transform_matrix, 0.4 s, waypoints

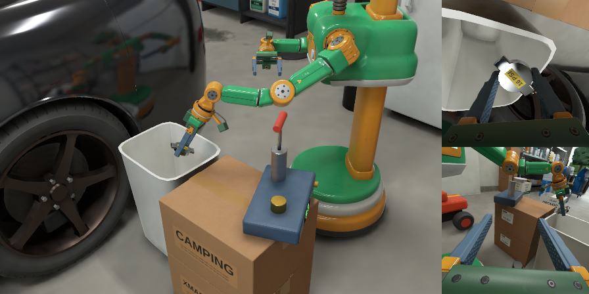R 270 -100 586, 6 100 -7, 100 -6 3, 80. L 572 244 487, 50 4 -87, 31 93 21, 54. Camera 403 1425 1294, 3 -83 -56, -100 -1 -5
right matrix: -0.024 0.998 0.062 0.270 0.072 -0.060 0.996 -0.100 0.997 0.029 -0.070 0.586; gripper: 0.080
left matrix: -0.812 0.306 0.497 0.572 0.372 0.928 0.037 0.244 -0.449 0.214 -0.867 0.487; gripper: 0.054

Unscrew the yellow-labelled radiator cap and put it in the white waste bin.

right matrix: -0.025 0.998 0.061 0.270 0.071 -0.060 0.996 -0.100 0.997 0.030 -0.069 0.586
left matrix: -0.704 0.414 0.577 0.576 0.514 0.858 0.011 0.196 -0.491 0.305 -0.816 0.425; gripper: 0.045
